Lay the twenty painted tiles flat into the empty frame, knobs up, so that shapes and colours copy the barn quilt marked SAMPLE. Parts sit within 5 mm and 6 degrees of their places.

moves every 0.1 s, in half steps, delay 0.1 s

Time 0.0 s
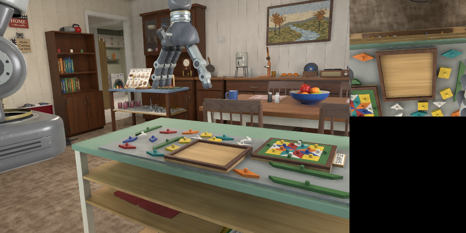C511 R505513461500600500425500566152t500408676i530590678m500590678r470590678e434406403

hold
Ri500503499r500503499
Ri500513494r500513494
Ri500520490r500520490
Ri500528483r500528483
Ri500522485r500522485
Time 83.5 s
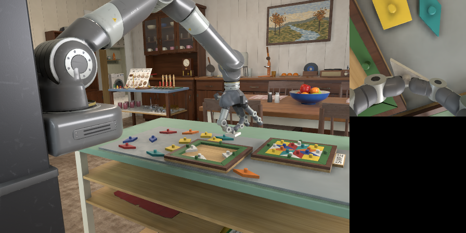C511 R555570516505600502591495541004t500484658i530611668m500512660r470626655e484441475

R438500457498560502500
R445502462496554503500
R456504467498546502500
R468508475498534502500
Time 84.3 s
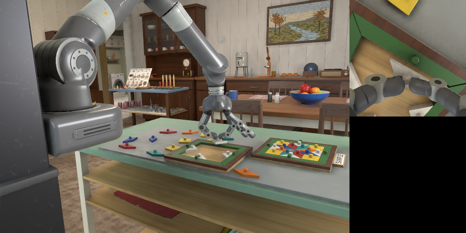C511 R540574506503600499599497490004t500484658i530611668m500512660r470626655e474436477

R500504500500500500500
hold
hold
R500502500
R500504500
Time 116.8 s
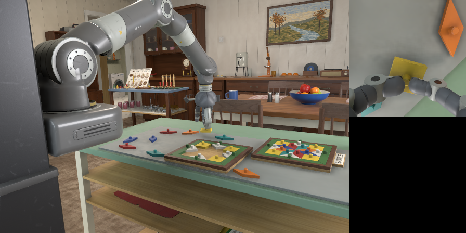C511 R534572559500600506497494600004t500484658i530613666m500511660r470613666e484454484

R500482500i500492505r500492505
Ri500492505r500492505
Ri500492505r500492504
Ri500492504r500492504
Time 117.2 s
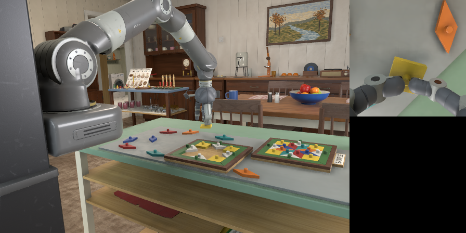C511 R534570559500600506497494600004t500484658i530603672m500511660r470604671e484453484

Ri500505497r500505497
Ri500506497r500506497
Ri500506497
Ri500505497r500505497
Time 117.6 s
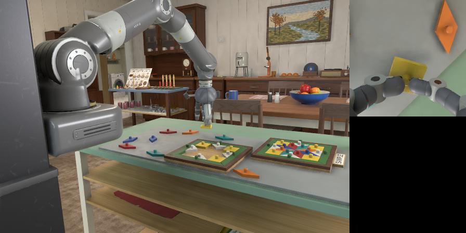C511 R534570559500600506497494600004t500484658i530607670m500511660r470607669e484453484

Ri500505496r500505497
Ri500505496r500505497
Ri500505496r500505496
Ri500505496r500505496
hold
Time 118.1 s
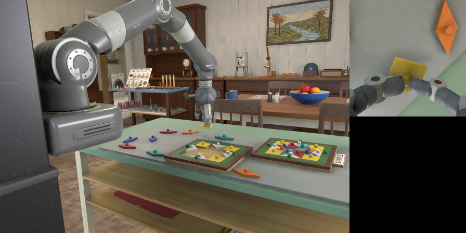C511 R534570559500600506497494600004t500484658i530613666m500511660r470613665e484453484

hold
R493498483500492500500i500508494r500507495
R486498462500482500500
R480498438500472500500i500507495
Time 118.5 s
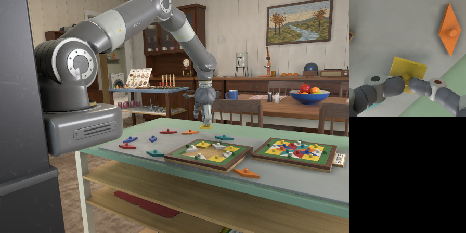C511 R532570553500600506487494599004t500484658i530621660m500511660r470621660e484449481

R473500421500462500500i500505496r500505496
R466500406500456500500i500504497
R464498401500454500500r500504497
R463500399498452500500
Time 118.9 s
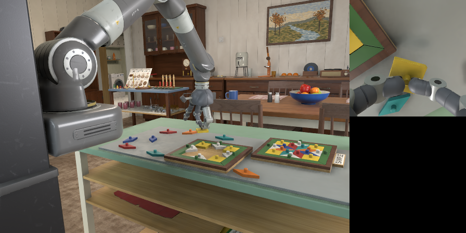C511 R525570535499600507459493591004t500484658i530626656m500511660r470625656e485436469

R465500398498452500500
R465500398498452500500
R465500396498452500500
R463500399498454500500
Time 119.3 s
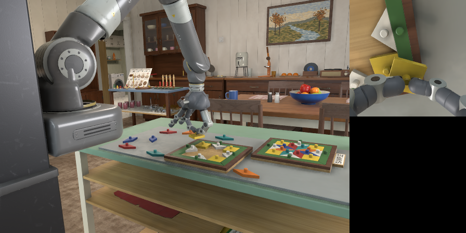C511 R517570513497600506428494569004t500484658i530625657m500511660r470626656e484425455

R466500400498454500500
R469502410498458500500
R473506423498464502500
R481510444498474502500
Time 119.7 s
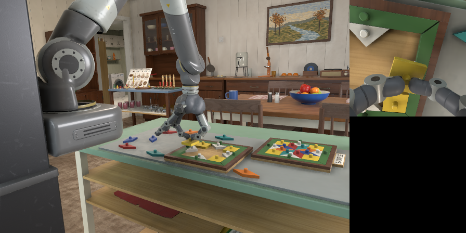C511 R510570493496600504409495542004t500484658i530625657m500511660r470626656e483419443

R488514463498484500500
R493520483498492500500e503506508
R497524496e509512517
R500516502
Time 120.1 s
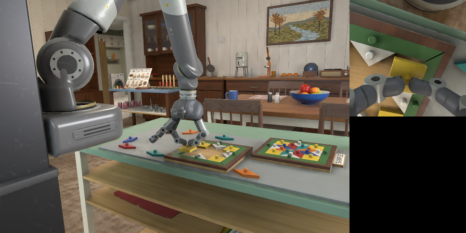C511 R508574488495600503406495535004t500484658i530625657m500511660r470626656e485420443

hold
hold
hold
R500502500500500502500
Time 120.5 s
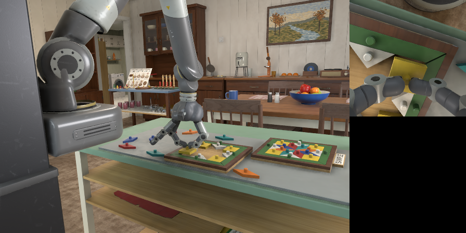C511 R508575488495600503406495535004t500484658i530625657m500511660r470626656e485421444

hold
R500506498500500502500
R500510500
R498512500
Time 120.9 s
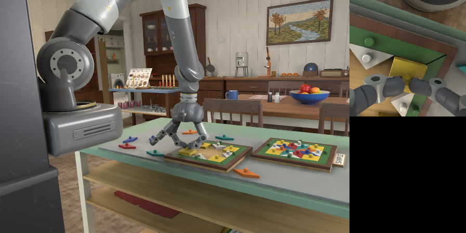C511 R508577488494600503407493535004t500484658i530625657m500511660r470626656e487422444

R498512500
R498508498
R498506500
hold
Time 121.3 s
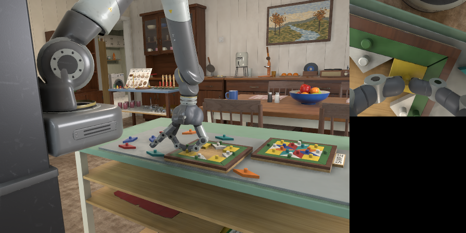C511 R508579488494600503407493535004t500484658i530625657m500511660r470626656e488423445

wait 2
Rt500503498m500496498r500501499
Rt500501500i500501500m500499500r500501500
Rt500498500m500502500
Rt500497500m500503500
Rt500495500m500505500
Rt500494500m500507500r500499501
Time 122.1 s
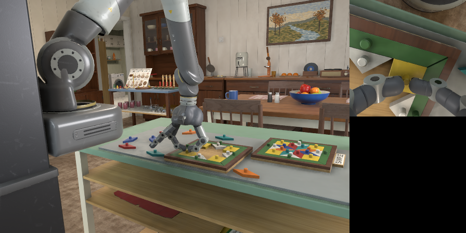C511 R507579488494600503407493535009t500481658i530625656m500514660r470626655e488423445

Rt500497500
Ri500499500
Rr500499501
hold
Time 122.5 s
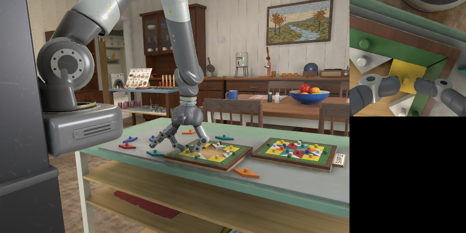C511 R507579488494600503407493535018t500478658i530624657m500519660r470626656e488423445

Ri500501500
R500498500i500500501
R500488500i500500501
R500474500
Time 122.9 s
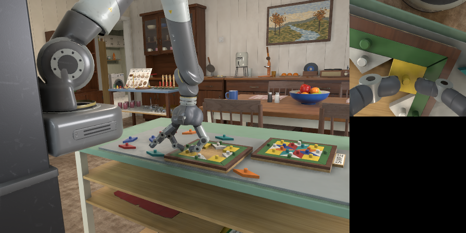C511 R507578488494600503407493535018t500478658i530625656m500519660r470625657e487422444

R492466503
R476468512i500501499
R456476525
R437490539498502500500
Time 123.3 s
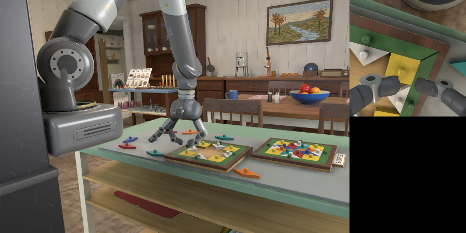C511 R504571490494600503407493535018t500478658i530623658m500519660r470625657e481418443

R425498547498504500500
R415500550500504500500
R409500553
R409500553500502500500
